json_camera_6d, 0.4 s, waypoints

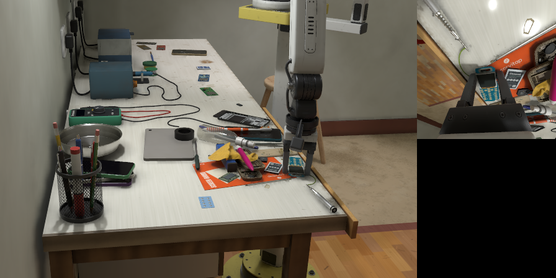R 195 65 1183, -4 93 38, -99 -8 9, 38. Camera 520, 3 -92 -38
{"arm": {"position": [0.195, 0.065, 1.183], "rotation": [-0.113, 0.368, -0.923, -0.993, -0.083, 0.088], "gripper": 0.038}}

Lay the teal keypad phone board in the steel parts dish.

{"arm": {"position": [0.186, 0.019, 1.164], "rotation": [-0.112, 0.367, -0.923, -0.992, -0.087, 0.086], "gripper": 0.033}}
